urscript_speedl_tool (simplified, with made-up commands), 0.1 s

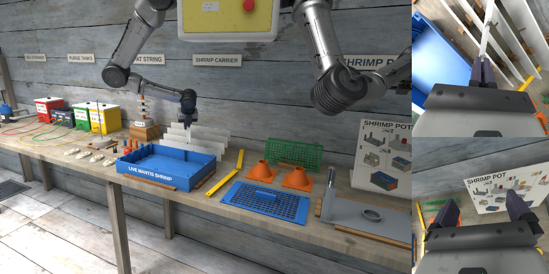R 685 124 893, 37 61 70, 88 1 -47, 94. L -97 347 1219, -11 87 49, 98 0 22, 3. Base. Camera 532, 0 32 95, 100 0 0

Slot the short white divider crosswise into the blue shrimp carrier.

right: speedl(in_tool([0.000, 0.000, 0.000, 0.00, 0.00, 0.00]), a=5)
right: rq_move(0)
left: speedl(in_tool([-0.206, -0.107, -0.057, -0.50, -0.05, 0.89]), a=5)
left: rq_move(255)
set_base([0.000, 0.000, 0.00])
